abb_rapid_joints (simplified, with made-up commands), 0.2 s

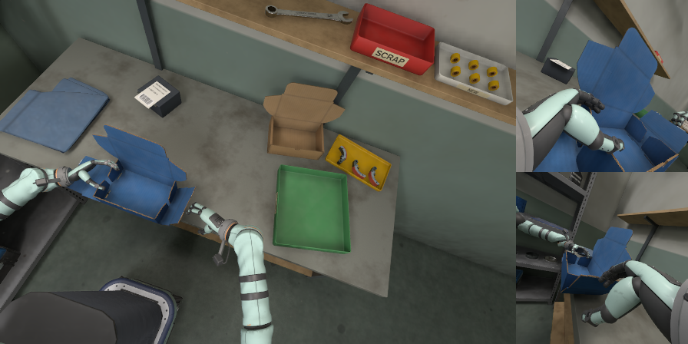R joints 36 65 -28 94 144 -65 -22, 485 -226 962, -13 54 -83, 58 72 38, 55, tips 13 5 104, 18 73 106, 4 73 105. L joints 26 34 -22 88 127 -39 11, 531 101 923, -7 -99 -15, -99 9 -11, 60, tips 14 -4 105, 17 -76 105, 5 -77 105. Torso joints 250. Base. Camera 336 -354 1757, 43 0 -90, 30 -94 15
T_ROB_R: MoveAbsJ [35.6,65.3,-27.6,93.7,143.9,-65.2,-22.1], v10, fine, tool0;
T_ROB_R: g_MoveTo 54.8;
T_ROB_R: Set_thumb [12.7,5.5,104.4];
T_ROB_R: Set_index [17.7,73.1,105.7];
T_ROB_R: Set_middle [3.7,72.6,105.2];
T_ROB_L: MoveAbsJ [26.0,34.2,-21.8,88.3,126.8,-38.6,11.4], v10, fine, tool0;
T_ROB_L: g_MoveTo 60.0;
T_ROB_L: Set_thumb [14.1,-3.8,105.1];
T_ROB_L: Set_index [17.5,-75.8,105.4];
T_ROB_L: Set_middle [5.4,-77.0,105.4];
Set_torso [249.7];
Set_base [0.0,0.0,0.0];

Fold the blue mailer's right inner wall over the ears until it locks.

T_ROB_R: MoveAbsJ [31.2,59.1,-25.6,91.2,146.7,-64.5,-28.0], v150, fine, tool0;
T_ROB_R: g_MoveTo 54.7;
T_ROB_R: Set_thumb [12.7,6.1,104.8];
T_ROB_R: Set_index [17.7,73.3,105.7];
T_ROB_R: Set_middle [3.7,72.8,105.2];
T_ROB_L: MoveAbsJ [26.0,34.1,-22.0,87.9,127.0,-38.8,11.5], v10, fine, tool0;
T_ROB_L: g_MoveTo 60.9;
T_ROB_L: Set_thumb [13.0,-2.8,105.0];
T_ROB_L: Set_index [17.5,-75.9,105.4];
T_ROB_L: Set_middle [3.4,-76.5,105.6];
Set_base [0.0,-0.1,0.0];
